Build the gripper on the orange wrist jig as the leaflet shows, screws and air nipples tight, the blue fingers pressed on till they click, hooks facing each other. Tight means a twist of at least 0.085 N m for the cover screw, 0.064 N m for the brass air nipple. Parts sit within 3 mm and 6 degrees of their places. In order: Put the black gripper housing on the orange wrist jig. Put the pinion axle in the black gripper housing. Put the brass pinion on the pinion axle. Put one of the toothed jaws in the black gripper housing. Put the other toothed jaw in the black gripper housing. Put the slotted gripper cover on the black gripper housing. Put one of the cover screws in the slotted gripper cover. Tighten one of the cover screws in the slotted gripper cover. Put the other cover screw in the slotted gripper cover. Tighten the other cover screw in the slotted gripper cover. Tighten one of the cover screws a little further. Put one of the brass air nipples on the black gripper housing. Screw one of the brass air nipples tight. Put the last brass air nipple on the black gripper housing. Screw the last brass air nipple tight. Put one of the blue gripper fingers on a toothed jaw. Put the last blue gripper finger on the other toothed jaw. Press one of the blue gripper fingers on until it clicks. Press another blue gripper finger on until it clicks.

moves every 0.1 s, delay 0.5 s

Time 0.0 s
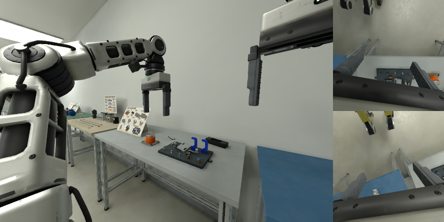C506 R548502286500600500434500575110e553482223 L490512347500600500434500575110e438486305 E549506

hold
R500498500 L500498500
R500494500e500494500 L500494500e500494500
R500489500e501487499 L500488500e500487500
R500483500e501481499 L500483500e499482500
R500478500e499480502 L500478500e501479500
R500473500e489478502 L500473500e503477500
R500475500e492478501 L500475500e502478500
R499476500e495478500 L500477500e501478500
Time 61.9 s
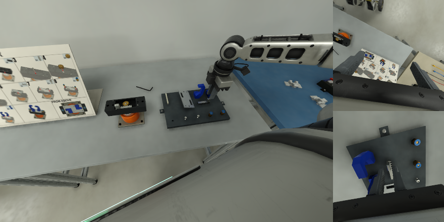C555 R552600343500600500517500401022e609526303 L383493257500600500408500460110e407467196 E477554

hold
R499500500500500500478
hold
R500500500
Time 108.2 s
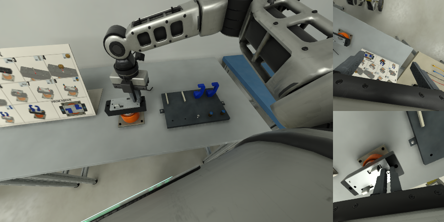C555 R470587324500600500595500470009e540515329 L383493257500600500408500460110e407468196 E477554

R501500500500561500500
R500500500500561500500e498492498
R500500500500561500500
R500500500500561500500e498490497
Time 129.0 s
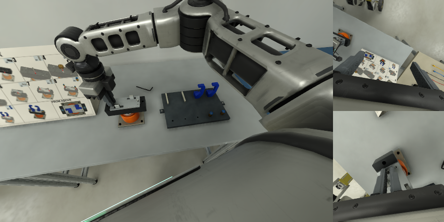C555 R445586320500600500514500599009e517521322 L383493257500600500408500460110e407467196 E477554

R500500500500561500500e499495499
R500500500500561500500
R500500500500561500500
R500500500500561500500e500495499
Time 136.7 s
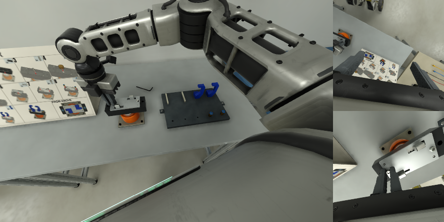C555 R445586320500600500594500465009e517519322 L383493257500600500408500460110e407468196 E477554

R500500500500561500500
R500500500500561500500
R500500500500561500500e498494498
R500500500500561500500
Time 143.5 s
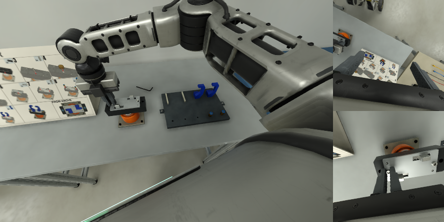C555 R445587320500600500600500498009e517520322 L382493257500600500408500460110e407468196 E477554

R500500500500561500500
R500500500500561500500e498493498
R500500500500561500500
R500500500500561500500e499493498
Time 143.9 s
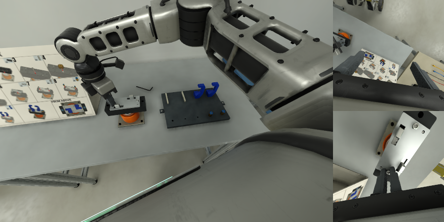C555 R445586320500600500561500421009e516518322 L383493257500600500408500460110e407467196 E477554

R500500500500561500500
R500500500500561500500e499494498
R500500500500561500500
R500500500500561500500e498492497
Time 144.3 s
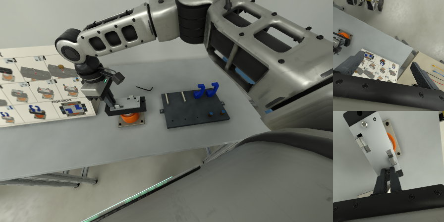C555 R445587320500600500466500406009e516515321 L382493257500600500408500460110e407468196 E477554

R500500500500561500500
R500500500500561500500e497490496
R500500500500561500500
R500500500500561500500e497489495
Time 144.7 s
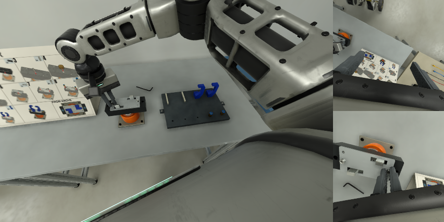C555 R445587320500600500409500458009e515513320 L382493257500600500408500460110e407468196 E477554

R500500500500561500500
R500500500500557500500
R500500500500536500500
R500500500500514500500
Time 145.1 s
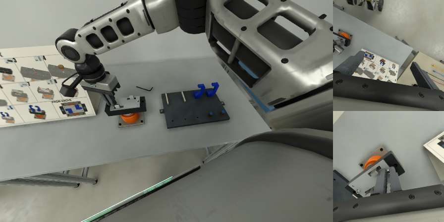C555 R445587320500600500410500544009e514509319 L383493257500600500408500460110e407468196 E477554

hold
hold
R500500500500500500510
R500500500500500500505
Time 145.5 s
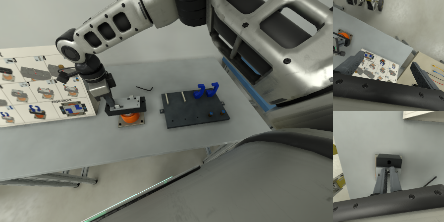C555 R445587320500600500466500594009e513506317 L383493257500600500408500460110e407468196 E477554

R500501500500496500500
R500500500500475500500e500502501
R500500500500453500500
R500500500500442500500e503508504
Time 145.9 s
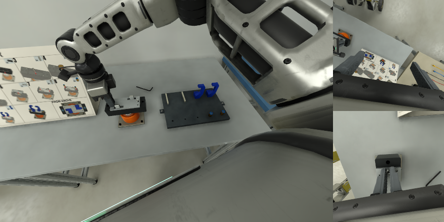C555 R445587320500600500467500594019e513506317 L383493257500600500408500460110e407468196 E477554

R501500500500440500500
R500500500500440500500
R500500500500440500500e502507503
R500500500500440500500
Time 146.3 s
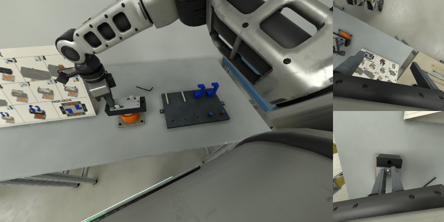C555 R445587320500600500437500577014e513507318 L383493257500600500408500460110e407468196 E477554

R500500500500440500500
R500501500500440500500e500507502
R500501500500440500500
R500500500500440500500
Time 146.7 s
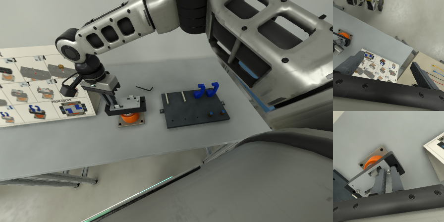C555 R445587320500600500400500501014e515511319 L383493257500600500408500460110e407468196 E477554

R500500501500440500500e501507502
R500500501500440500500
R500500500500444500500
R500501500500465500500e500501500
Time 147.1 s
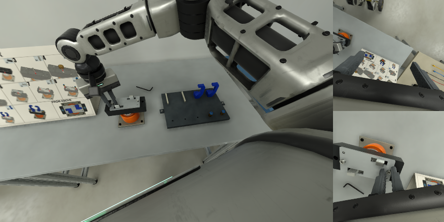C555 R445587320500600500445500417014e515514321 L383493257500600500408500460110e407468196 E477554

R500500500500487500500
hold
R500500500500500500500
R500500500500500500487
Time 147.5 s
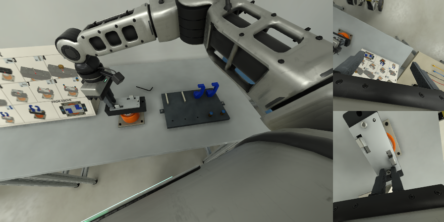C555 R446587320500600500523500403014e516517322 L383493257500600500408500460110e407468196 E477554

hold
hold
hold
R500500500500504500500
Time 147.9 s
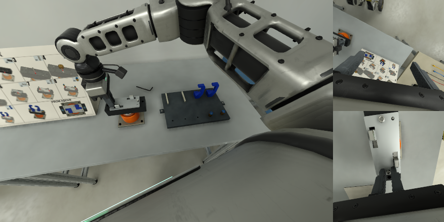C555 R445586320500600500528500404014e516516321 L383493257500600500408500460110e407468196 E477554

R500500500500525500500
R500500500500547500500
R500500500500557500500e498493498
R500500500500559500500
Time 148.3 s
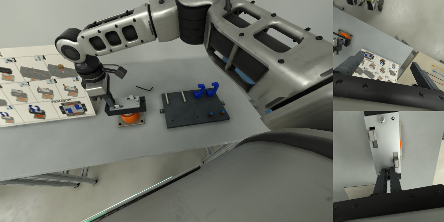C555 R445586320500600500528500404009e516516321 L383493257500600500408500460110e407467196 E477554

R500500500500560500500
R500500500500561500500e498493498
R500500500500560500500
R500500500500560500500
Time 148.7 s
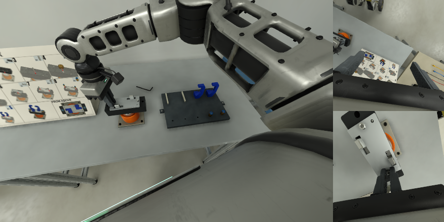C555 R445586320500600500472500404009e516515321 L383493257500600500408500460110e407468196 E477554

R500500500500560499500e497492496
R500500500500560500500
R500501500500560500500e497489495
R501501500500560500500
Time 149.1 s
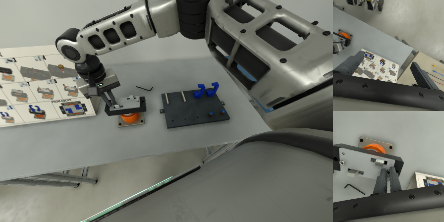C555 R445587320500600500404500470008e515513320 L383493257500600500408500460110e407468196 E477554

R501501500500561500500
R501501499500557500500
R500501499500536500500e497494496
hold
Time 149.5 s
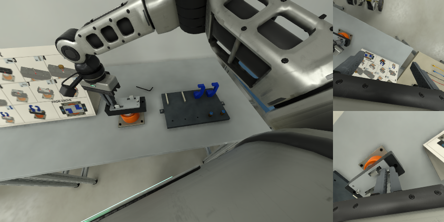C555 R445587320500600500411500545009e514509319 L382493257500600500408500460110e407468196 E477554

R500501499499502500500
hold
R500501499500500500510
R500501499500500500505
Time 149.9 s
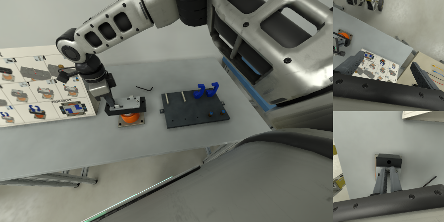C555 R445586320500600500466499594009e513506317 L383493257500600500408500460110e407467196 E477554

hold
hold
R500499501500497500500
R501491501500487500500
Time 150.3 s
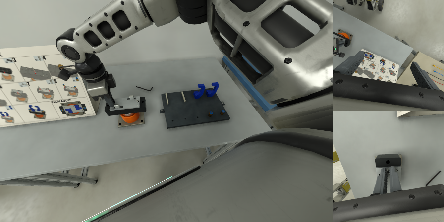C555 R445586320499600500467500594013e513505317 L383493257500600500408500460110e407468196 E477554

R502482501500475500500
R504482501500461500500e508495503
R505488500500451500500e508499504
R506492501500446500500e509503506
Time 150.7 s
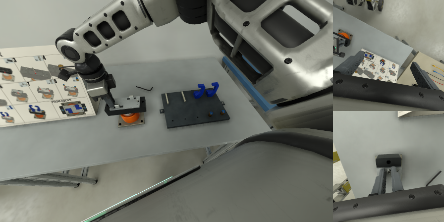C555 R446586320500600500466500594014e513505317 L383493257500600500408500460110e407468196 E477554

R507494501500444500500e509505507
R508495502500444500500e510505507
R508497501500445500500e509505506
R508498501500445500500e509506506
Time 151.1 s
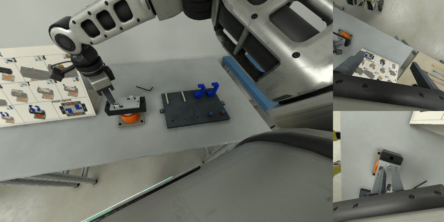C555 R447580320500600500423500564014e516504318 L383493257500600500408500460110e407468196 E477554

R508497501500444500500e508504505
R508497501500444500500
R508498501500445500500
R509499502500445499500
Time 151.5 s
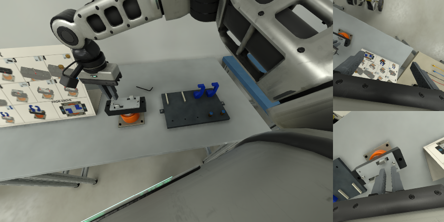C555 R450578321500600500401500488014e520506321 L383493257500600500408500460110e407468196 E477554

R509499502500444500500e509503504
R509500501500444500500
R509499501500445500500
R509500501500445500500e509505504
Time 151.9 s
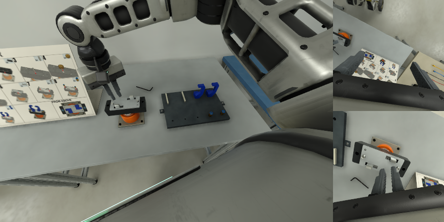C555 R454577321500600500449500414014e525509324 L383493257500600500408500460110e407468196 E477554

R509500501500444500500e509502503
R509500501500444500500
R508500501500444500500
R508501502500445500500
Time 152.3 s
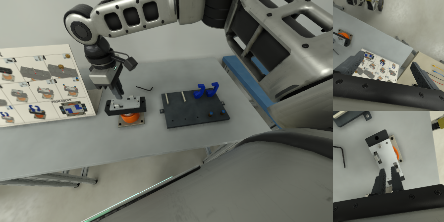C555 R457576322500600500518500402014e529511326 L383493257500600500408500460110e407468196 E477554

R509501502500445500500e510504503
R509501501500445500500e508501502
R509501501500444500500e509502502
R508502501500444500500e508504502
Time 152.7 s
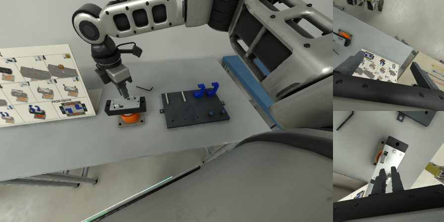C555 R461576322500600500584500446014e533513327 L383493257500600500408500460110e407468196 E477554

R508503502500444500500
R509504501500445500500
R509505501500446500500
R507508501500453500500e508507502
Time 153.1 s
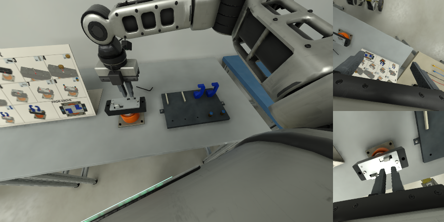C555 R465577323500600500597500524014e536515328 L382493257500600500408500460110e407468196 E477554

R505511501500463500500e505503501
R503508500500478500500e504504501
Re501501500
hold
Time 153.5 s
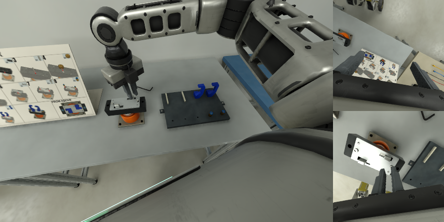C555 R469578324500600500549500587014e540518330 L383493257500600500408500460110e407468196 E477554

R500500500500500500500
hold
R500501501
R500505500
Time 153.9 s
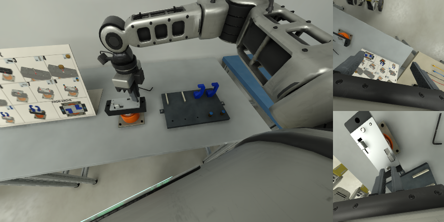C555 R470582324500600500516500599014e542520330 L382493257500600500408500460110e407468196 E477554

R500510500
R500512500
R500511500
R500507500
hold
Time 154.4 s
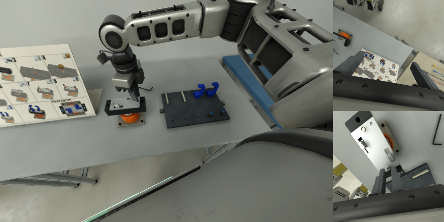C555 R470582324500600500516500599014e542519330 L383493257500600500408500460110e407467196 E477554

hold
R500500500500500500486
hold
hold
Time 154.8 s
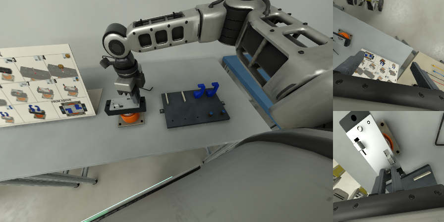C555 R470586324500600500516500599014e541522330 L383493257500600500408500460110e407467196 E477554

hold
R500500500500504500500
R500500500500525500500
R500500501500547500500
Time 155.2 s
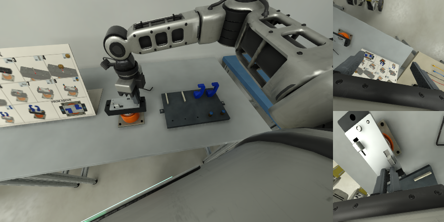C555 R470586324500600500516500599009e541522330 L383493257500600500408500460110e407467196 E477554

R500500501500557500500e501497500
R500500501500560500500
R500500500500560500500e500496500
R500500500500560500500
R500500500500560500500e498495499
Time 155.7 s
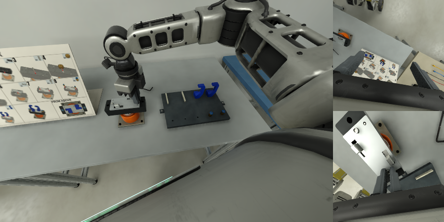C555 R470586324500600500549500587009e541522330 L383493257500600500408500460110e407467196 E477554

R500500500500560500500
R500500500500560500500
R500500500500561500500
R500500500500561500500e499496500
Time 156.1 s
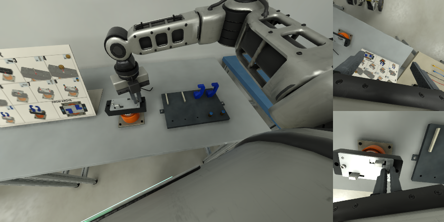C555 R470588324500600500596500529009e541522330 L383494257500600500408500460110e406468195 E477554

R500500500500560500500
R500500500500560500500e497494499
R500500500500560500500
R500500501500560500500
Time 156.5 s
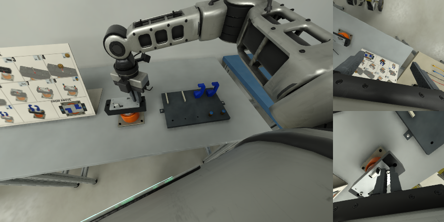C555 R470586324500600500583500445009e541520330 L383492257500600500408500460110e407467196 E477554

R500500501500560500500e499495499
R500500501500560500500
R500500501500560500500
R500500501500561500500e500497500
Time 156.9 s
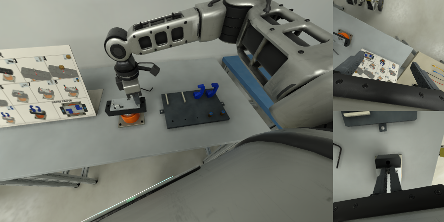C555 R470587324500600500510500401009e541518330 L382493257500600500408500460110e407468196 E477554

R500500501500561500500
R500500500500560500500e499494499
R500500500500560500500
R500500500500560500500e500494499
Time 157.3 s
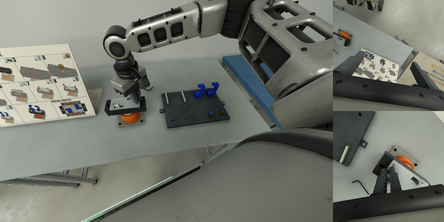C555 R470586324500600500430500429009e540516329 L383493257500600500408500460110e407467196 E477554

R500500500500560500500
R500500500500560500500e497492498
R500500500500557500500
R500500500500536500500
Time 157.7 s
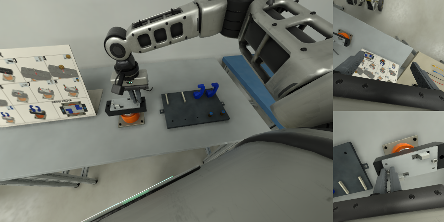C555 R470587324500600500400500509009e540515329 L382493257500600500408500460110e407468196 E477554

R500500500500514500500
hold
hold
R500500500500500500510
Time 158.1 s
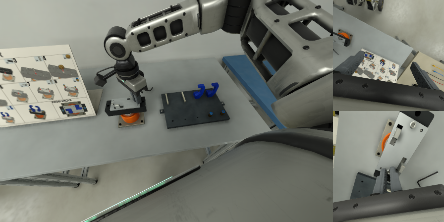C555 R470587324500600500451500587009e540512329 L382493257500600500408500460110e407468196 E477554

R500500500500500500505
hold
hold
R501498500500499500500
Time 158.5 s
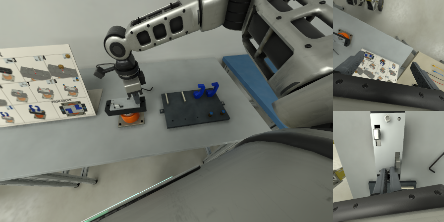C555 R470587324500600500463500593008e540512328 L383493257500600500408500460110e407468196 E477554

R507488500500496500500
R515478500500491500500
R531482500500475500500
R545494499500459500500e544498500
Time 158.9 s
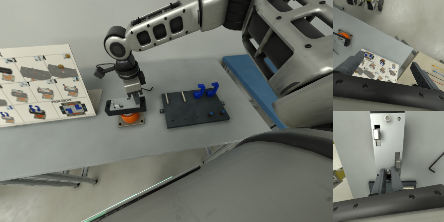C555 R470587324500600500463500593013e540512328 L383493257500600500408500460110e407468196 E477554

R550504499500450500500e549503498
R550509499500446499500e548508496
R549512499500444499500e548511493
R549512499500444499500e549510489
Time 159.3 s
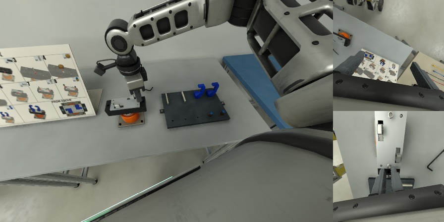C555 R475581324499600500453500588013e548509329 L383493257500600500408500460110e407468196 E477554

R549511498499444499500e549510485
R549510499499444499500e548510481
R548511499500444500500e546513477
R548511499500444500500e544512473
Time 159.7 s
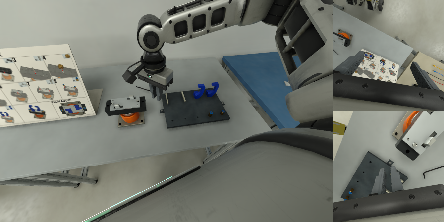C555 R498583324500600500403500523013e569512327 L383493257500600500408500460110e407468196 E477554

R548511499500445499500
R547511499500446499500
R548513499500447499500
R547516499500450500500
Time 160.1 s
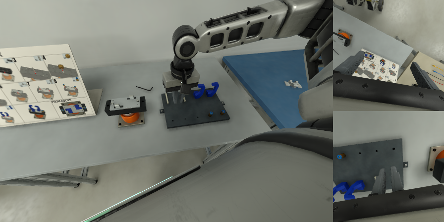C555 R517587324500600500411500454013e589517319 L383493257500600500408500460110e407467196 E477554

R538520499500464500500
R526521499500479499500
R513514500500491499500
hold
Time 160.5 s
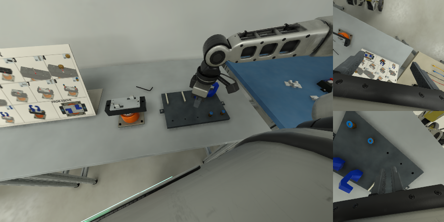C555 R537592324500600500472500404013e607523305 L383493257500600500408500460110e407468196 E477554

hold
hold
hold
hold
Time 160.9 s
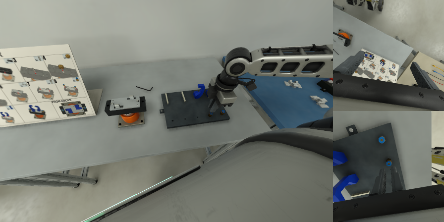C555 R551600323500600500517500401013e615527295 L383493257500600500408500460110e407468196 E477554

R499500500
hold
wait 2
R500500500500500500514
hold
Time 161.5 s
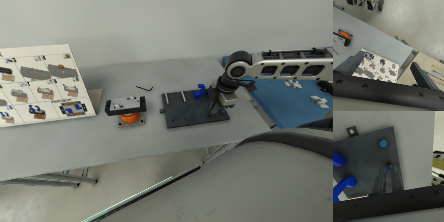C555 R551600324500600500517500401013e615527295 L383493257500600500408500460110e407468196 E477554

hold
hold
R500503500
R501511499
R501516498
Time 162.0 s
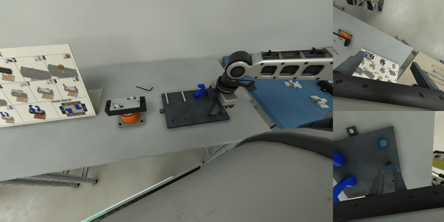C555 R551600324500600500517500401027e615527295 L383493257500600500408500460110e407468196 E477554

R501516498
R500512499
hold
hold
R500500500
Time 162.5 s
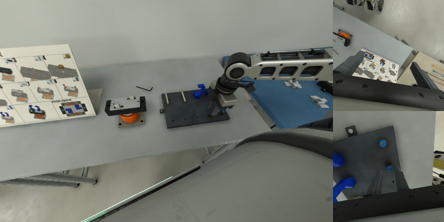C555 R551603323500600500517500401027e614528296 L383493257500600500408500460110e407468196 E477554

hold
R500500500500500500473
hold
hold
